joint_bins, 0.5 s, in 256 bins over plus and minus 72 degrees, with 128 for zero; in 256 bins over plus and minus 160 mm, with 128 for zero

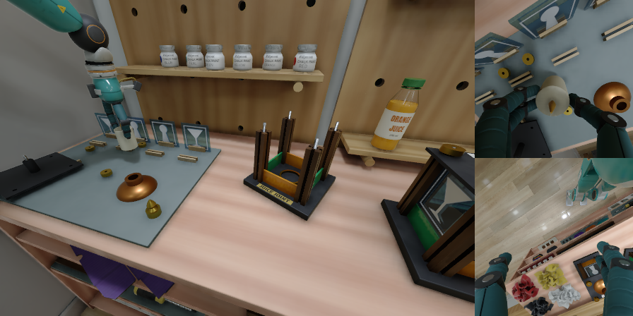R joints 112 108 -75 133 122 -98 -39, 269 -326 386, 0 0 -100, 0 100 0, 126, tips 0 -75 146, 12 74 147, -12 74 147. L joints 60 110 -93 91 -69 50 -103, 275 646 111, 0 4 -100, -1 -100 -4, 40, tips 0 29 145, 12 -29 147, -12 -29 146. Torso joints 480. Base. Head 45 32. Camera 171 63 317, 60 60 -53, 71 -71 0

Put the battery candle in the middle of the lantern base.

128 128 128 128 128 128 128 255 128 128 128 128 128 128 128 128 128 140 128 146 147 115 152 160 52 128 128 128 128 128 128 128 128 128 128 128 128 128 128 128
